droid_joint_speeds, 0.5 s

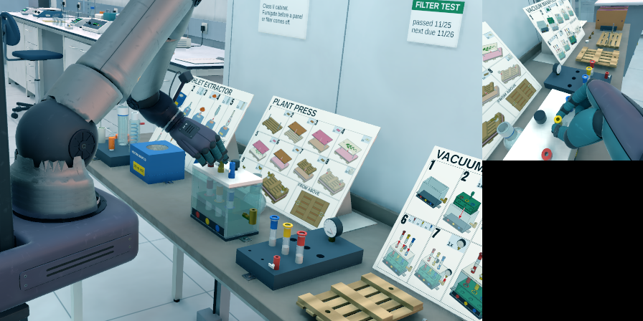R joints -6 48 37 100 95 -81 17, 568 126 957, 66 -7 -75, -11 -99 -1, 2, tips 16 33 124, 16 56 125, 6 45 63, -10 42 56, -22 42 51. Torso joints 700. Base. Camera -375 -707 1340, 74 61 -29, 65 -76 7

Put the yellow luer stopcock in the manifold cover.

[0.00, 0.00, 0.00, 0.00, 0.00, 0.00, 0.00, 0.85, -0.004, -0.027, 0.005, -0.003, 0.034, 0.004, 0.000, 0.000, 0.008, 0.002, -0.006, 0.007, 0.001, -0.006, 0.006, 0.000, 0.000, 0.000, 0.000]
